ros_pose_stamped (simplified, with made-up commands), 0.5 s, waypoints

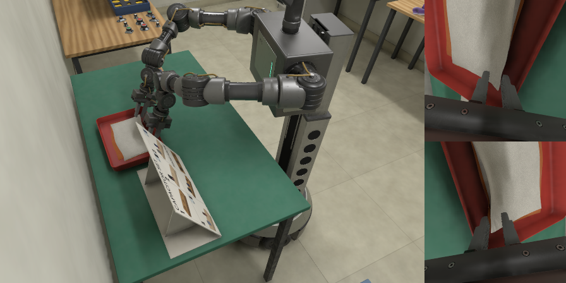R 670 -170 40, 40 24 -89, 86 23 45, 23. L 622 13 42, 40 22 -89, -86 -23 -45, 22. Base. Camera 555 1035 1032, -14 -69 -71, -98 20 0
right_pose: {position: {x: 0.6702, y: -0.1696, z: 0.0405}, orientation: {x: 0.579, y: 0.780, z: 0.219, w: 0.091}}
right_gripper: {position: 0.0227}
left_pose: {position: {x: 0.6222, y: 0.0131, z: 0.0416}, orientation: {x: -0.778, y: 0.582, z: -0.096, w: 0.217}}
left_gripper: {position: 0.0222}
base: {forward: 0.0000, left: 0.0000, turn_left: 0.000}

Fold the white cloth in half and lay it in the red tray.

right_pose: {position: {x: 0.6276, y: -0.1814, z: 0.1030}, orientation: {x: 0.593, y: 0.788, z: 0.157, w: 0.060}}
right_gripper: {position: 0.0537}
left_pose: {position: {x: 0.5791, y: 0.0035, z: 0.1044}, orientation: {x: -0.785, y: 0.596, z: -0.065, w: 0.157}}
left_gripper: {position: 0.0542}
base: {forward: 0.0000, left: 0.0000, turn_left: -0.001}
